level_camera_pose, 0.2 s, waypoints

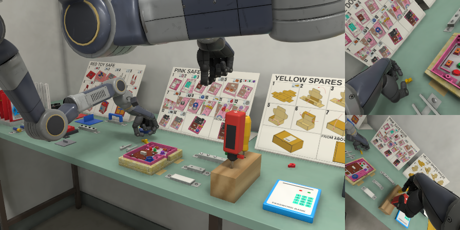R 90 135 756, 0 100 0, 41 0 91, 4, tips 18 33 106, 18 61 108, 6 44 74, -10 40 66, -21 39 59. L -108 401 1137, 0 100 0, -83 0 -56, 8, tips 17 -30 107, 18 -63 108, 6 -43 74, -10 -40 66, -22 -39 59. Base. Camera 428, 0 27 96, 100 1 0
R523534439500600500541500591004t500500500i500500500m500500500r500500500l500500500 L473600534500600500417500444008t500500500i500500500m500500500r500500500l500500500 B500500500

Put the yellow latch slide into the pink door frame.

Rt500499500i501500500r500501500 L473604534500600500418500443009t501500500m500500499 B500499500
